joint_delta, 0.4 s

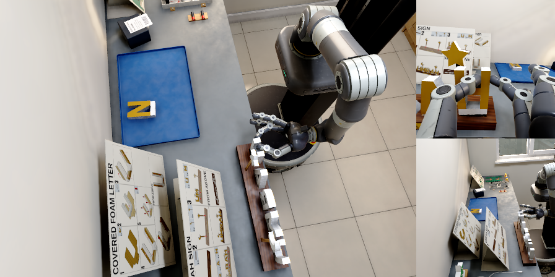R joints -78 56 16 131 -139 131 -133, 308 339 136, 100 -1 1, -1 -100 1, 14, tips 0 -20 175, 30 96 176, 0 17 178, -30 95 176. Torso joints 746. Base. Camera 562 663 1125, -6 -35 -94, -99 15 0

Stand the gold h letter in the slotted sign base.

R465528465476526484529486t500505498i500501499m500492497r500500500 B500500500
